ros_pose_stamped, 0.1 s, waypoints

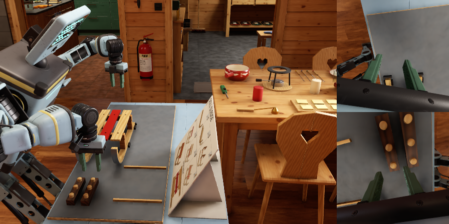R 407 -328 95, 0 0 -100, -100 1 0, 42. L 382 326 168, 0 -1 -100, 94 -34 0, 44. Base. Camera 746 -1314 777, -5 91 -42, 100 5 -1
right_pose: {position: {x: 0.4074, y: -0.3283, z: 0.0952}, orientation: {x: 0.703, y: -0.711, z: 0.000, w: 0.001}}
right_gripper: {position: 0.0421}
left_pose: {position: {x: 0.3820, y: 0.3259, z: 0.1681}, orientation: {x: 0.820, y: 0.572, z: -0.004, w: 0.002}}
left_gripper: {position: 0.0436}
base: {forward: 0.0000, left: 0.0000, turn_left: 0.000}

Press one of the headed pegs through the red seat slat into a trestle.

right_pose: {position: {x: 0.4067, y: -0.3301, z: 0.0728}, orientation: {x: 0.705, y: -0.709, z: 0.002, w: -0.003}}
left_pose: {position: {x: 0.3823, y: 0.3255, z: 0.1680}, orientation: {x: 0.822, y: 0.570, z: -0.005, w: 0.004}}
base: {forward: 0.0002, left: 0.0004, turn_left: 0.001}
